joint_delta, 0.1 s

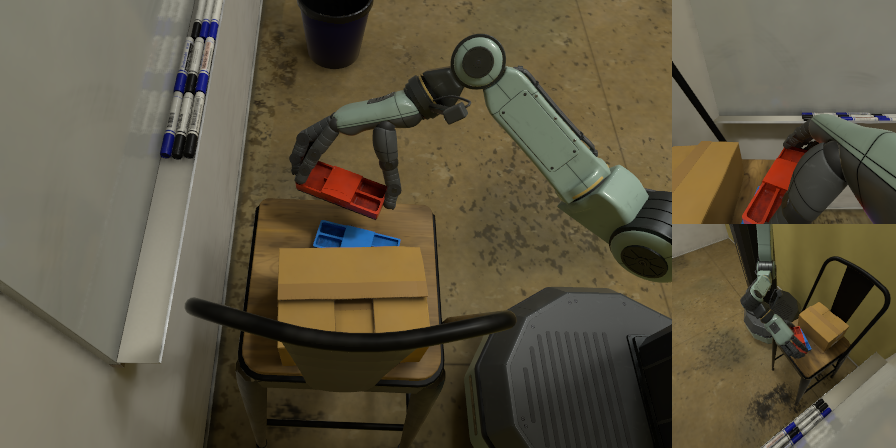R joints 40 17 96 45 -81 -6, 630 -208 761, 25 54 -80, 95 -29 10, 115, tips 20 -20 143, 27 120 150, 5 132 148, -16 129 144. Torso joints 480. Camera 649 228 1438, -1 -48 -88, -100 -2 2

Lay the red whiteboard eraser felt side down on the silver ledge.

R460501528424559608499t497501500i500503499m501494501r500497501
